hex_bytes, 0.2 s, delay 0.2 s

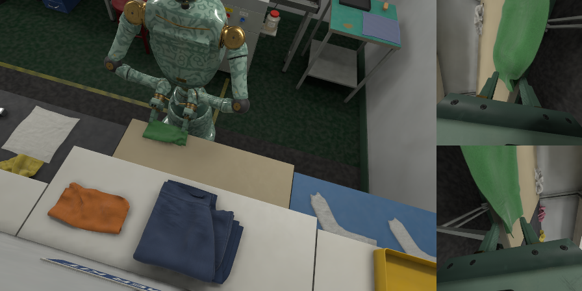R -252 1181 744, -24 43 -87, -12 -90 -42, 45. L -72 1183 694, -24 44 -86, 12 90 43, 45. Base. Camera 1198, 9 89 46, 99 -10 0

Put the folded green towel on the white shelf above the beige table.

8027E8809800800800AF1801819804800800800AD8800800800
